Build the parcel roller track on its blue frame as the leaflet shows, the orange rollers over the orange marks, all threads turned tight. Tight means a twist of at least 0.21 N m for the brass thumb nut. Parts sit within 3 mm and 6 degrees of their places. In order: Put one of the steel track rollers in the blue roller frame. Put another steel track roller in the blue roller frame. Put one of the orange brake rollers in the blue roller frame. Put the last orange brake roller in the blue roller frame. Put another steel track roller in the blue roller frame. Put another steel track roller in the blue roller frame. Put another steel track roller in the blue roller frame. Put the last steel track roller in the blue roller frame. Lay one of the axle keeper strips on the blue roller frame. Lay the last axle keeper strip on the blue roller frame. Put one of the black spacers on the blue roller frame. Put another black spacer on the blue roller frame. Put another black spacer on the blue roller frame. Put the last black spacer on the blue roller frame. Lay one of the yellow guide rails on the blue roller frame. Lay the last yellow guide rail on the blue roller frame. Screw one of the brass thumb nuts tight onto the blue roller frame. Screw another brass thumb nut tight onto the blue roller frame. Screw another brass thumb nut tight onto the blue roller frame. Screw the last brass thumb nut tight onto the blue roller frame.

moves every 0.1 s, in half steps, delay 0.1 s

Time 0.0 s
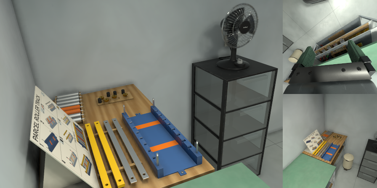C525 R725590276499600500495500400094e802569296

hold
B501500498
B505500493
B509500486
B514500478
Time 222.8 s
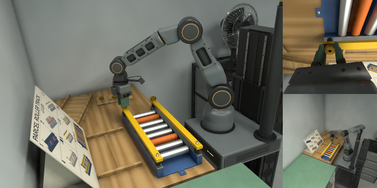C525 R466628505500600500539500408027e542545497

R500500500501606499500
R500500500503604500500
R500500500503604500500
R499500501503606500500
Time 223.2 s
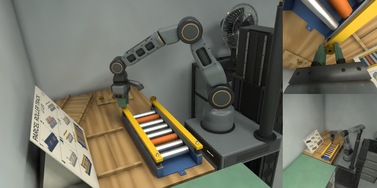C525 R466628505500600499463499407027e543545497

R499500501501606499500
R499500501501604499500
R499500501501604499500
R499500501501604499500
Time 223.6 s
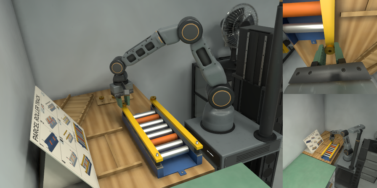C525 R466628505500600499408499461027e542545497

R499500501501604499500
R499500501501604499500
R500500503501606499500
R501500501501606499500
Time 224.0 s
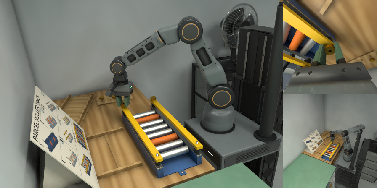C525 R466628505499600499408499538027e542545497

R501500501501604499500
R501500501501604499500
R501500501501598499500
R501500501500562497500
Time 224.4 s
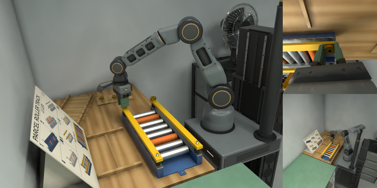C525 R465628505499600500462500593027e543544497

hold
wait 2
R501500501501500499510
R501500501501500499508
hold
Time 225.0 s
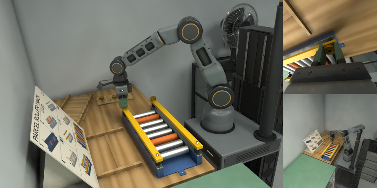C525 R465628505499600500489500599027e542545497

hold
hold
hold
R499500499500476500500
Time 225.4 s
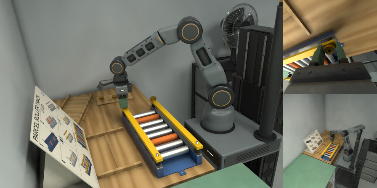C525 R466628506500600500489500599035e542545497

R499500499500434500500
R500500500499404499500
R500500500499396499500
R500500500499396501500
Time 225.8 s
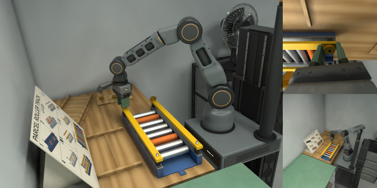C525 R466628505500600500441500581035e542545497

R500500500499396501500
R500498500500396500500
R500500500500396500500
R500500500499396499500
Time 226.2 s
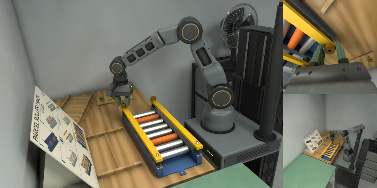C525 R466628505500600500401500515035e542545497

R500500500499396499500
R500500500500396500500
R500500500500396500500
R500500500500396500500
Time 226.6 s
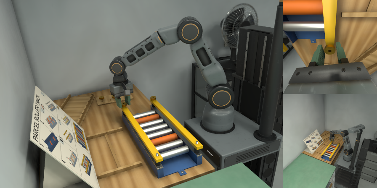C525 R466628505500600500419500441035e542545497

R500500500497396500500
R500500500497396500500
R499500501500398500500
R500500500500396500500
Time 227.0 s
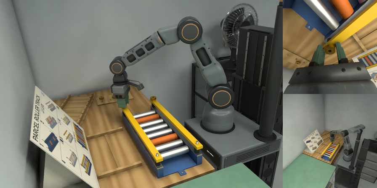C525 R466628505500600500485500401035e542545497

R500500500500396500500
R500500500500396500500
R500500500500396500500
R500500500499396499500
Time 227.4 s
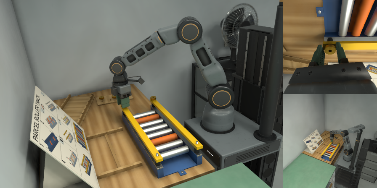C525 R465628505500600500559500419035e542545497

R500500500499396499500
R500500500499396501500
R500500500499396501500
R500498500500396500500
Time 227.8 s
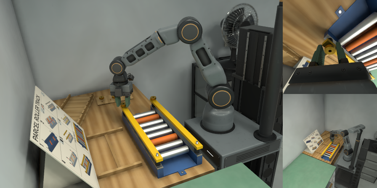C525 R466628505500600500599500485035e542545497

R500500500500396500500
R500500500500396500500
R500500500500396500500
R500500500500418500500
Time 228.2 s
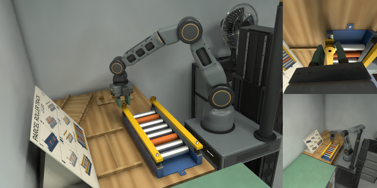C525 R465628505500600500581500559035e542545497

R500500500500462500500
hold
R500500500500500500500
hold
R500500500500500500465
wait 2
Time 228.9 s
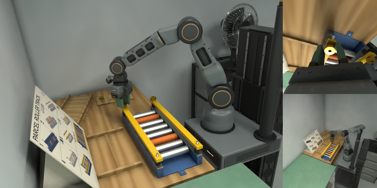C525 R466628505500600500562500578035e542545497

hold
hold
hold
R500500500500524500500
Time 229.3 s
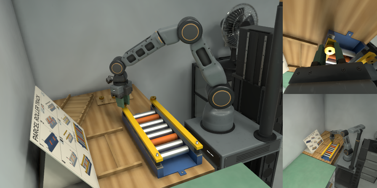C525 R466628505500600500562500578027e542545497

R500500500500564500500
R500500500500594500500
R500500500500602500500
R500500500500604500500
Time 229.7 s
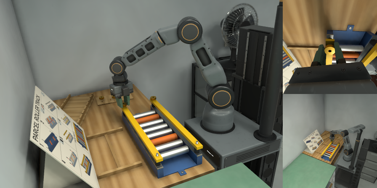C525 R466628505500600500588500547027e542545497

R500500500500604500500
R500500500500604500500
R500500500501604499500
R500500500501604499500
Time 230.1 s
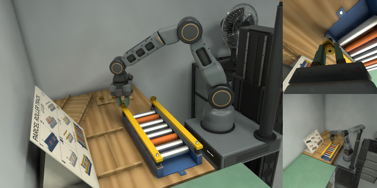C525 R466628505500600499596500471027e542545497

R500500500503604500500
R500500500503604500500
R500500500500604500500
R500500500500604500500
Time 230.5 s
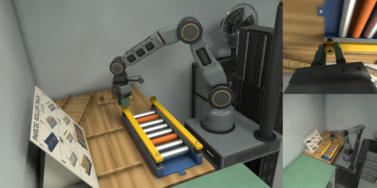C525 R466628505500600500547500412027e542545497

R500500500501604499500
R500500500503604500500
R500500500503604500500
R500500500503604500500
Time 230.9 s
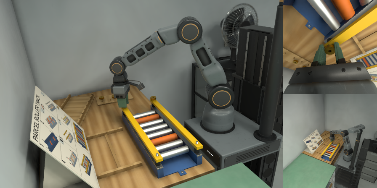C525 R466628505500600500471500404027e542545497

R500500500501604499500
R500500500501604499500
R500500500501604499500
R500500500501604499500
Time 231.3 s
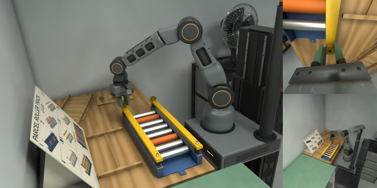C525 R466628505500600499412499452027e542545497

R500500500501604499500
R500500500501604499500
R500500500501604499500
R500500500501604499500
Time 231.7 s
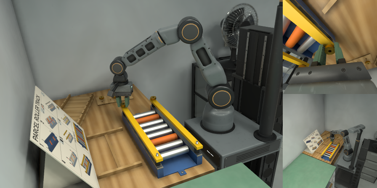C525 R466628505499600499404499528027e542545497

R500500500501604499500
R500500500501604499500
R500500500501604499500
R500500500501582499500
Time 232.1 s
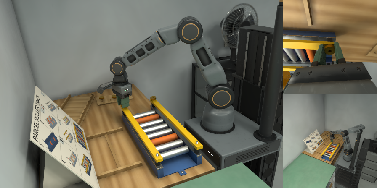C525 R465628505499600500452500588027e542545497

R500500500501540499500
hold
hold
R500500500500500500510
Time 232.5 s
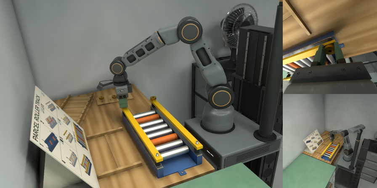C525 R465628505499600500487500599027e542545497

R500500500500500500508
hold
hold
R500500500500492500500
R500500500500456500500
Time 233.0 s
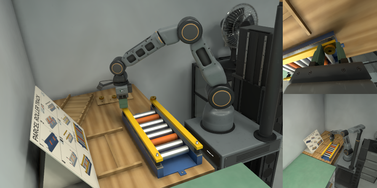C525 R465628505499600500487500599035e542545497

R500500500499418499500
R500500500499400499500
R501500501500398500500
R501498501500396500500
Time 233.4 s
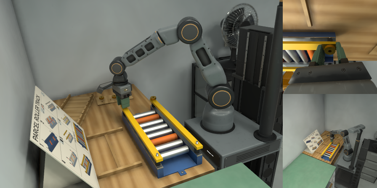C525 R465628505500600500440500580035e542545497

R500498500500396500500
R497500500499396501500
R500500500497396500500
R500500500499396499500
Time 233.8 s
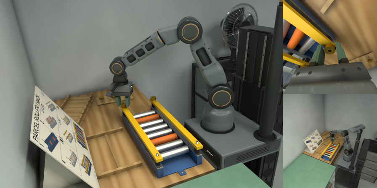C525 R465628505500600500401500515035e542545497

R500500500500396500500
R500500500500396500500
R500500500500396500500
R500500500500396500500
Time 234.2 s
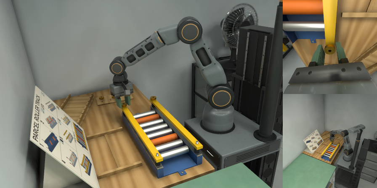C525 R466628505500600500420500440035e542545497

R500500500499396499500
R500500500499396499500
R500500500499396501500
R500500500499396501500
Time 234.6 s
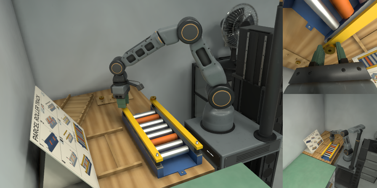C525 R465628505500600500485500401035e542545497

R500500500500396500500
R500500500500396500500
R500500500500396500500
R500500500500396500500
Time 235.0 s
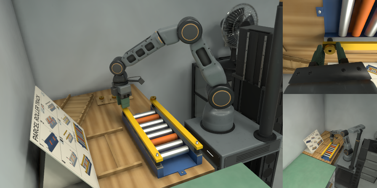C525 R466628505500600500560500420035e542545497

R500500500499396499500
R500500500499396499500
R500500500500404500500
R500500500500440500500
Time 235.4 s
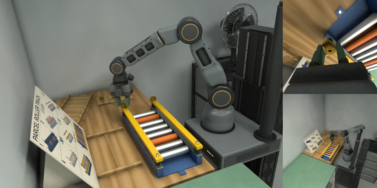C525 R466628505500600500599500485035e542545497

R500500500500478500500
hold
hold
R500500500500502500465
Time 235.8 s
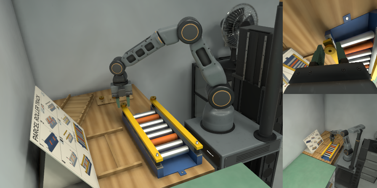C525 R466628505500600500599500512035e542545497

hold
hold
hold
hold
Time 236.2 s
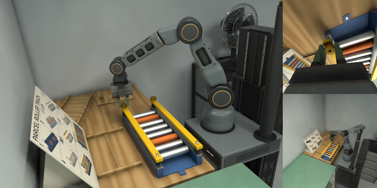C525 R466628505500600500599500512027e542545497

hold
R500500500500506500500
R500500500500542500500
R500500500500582500500
R500500500501602501500
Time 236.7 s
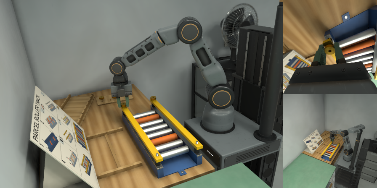C525 R466628505500600500600500499027e542545497

R500500500501604501500
R500500500501604501500
R500500500501604501500
R500500500503604500500
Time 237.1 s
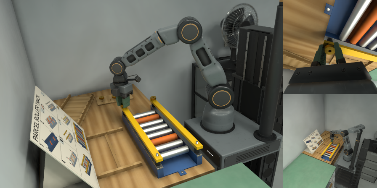C525 R466628505500600500570500429027e542545497

R500500500503604500500
R500500500503604500500
R500500500503604500500
R500500500503604500500
